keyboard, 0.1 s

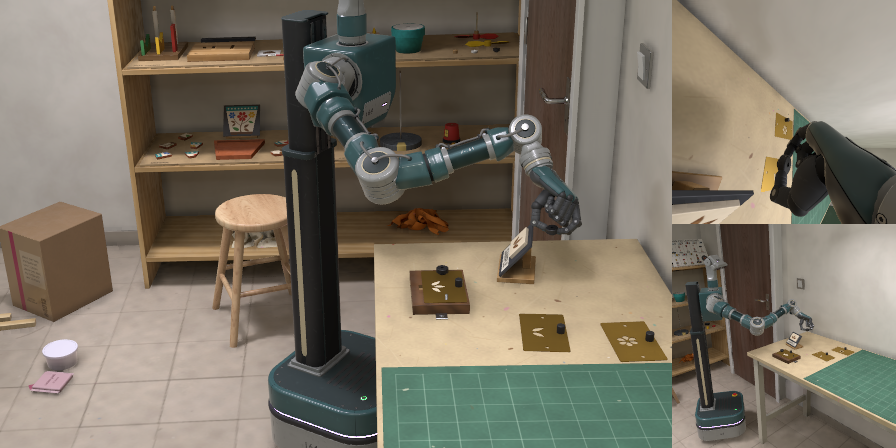R 417 835 1824, -29 86 -42, 83 1 -56, 11, tips 18 29 107, 18 63 108, 7 45 62, -10 43 56, -22 42 51. Base. Camera 960, -1 40 92, 100 4 0

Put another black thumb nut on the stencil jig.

> a20 f2 s11 q4 x11
